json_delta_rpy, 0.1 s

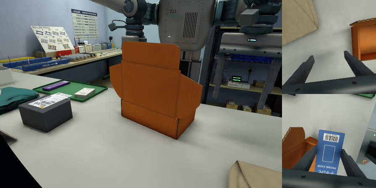R 528 -101 129, -1 0 -100, -100 -8 1, 73. L 623 257 146, 0 0 -100, -23 -97 0, 96. Base. Camera 1093 171 311, -86 -36 -37, -40 92 2

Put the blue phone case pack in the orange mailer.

{"right": {"position": {"x": 12.2, "y": 26.3, "z": -2.4}, "rotation": {"roll": 0.0, "pitch": 0.0, "yaw": -3.5}, "grip": 0.51}, "left": {"position": {"x": -0.1, "y": 0.4, "z": 0.0}}}
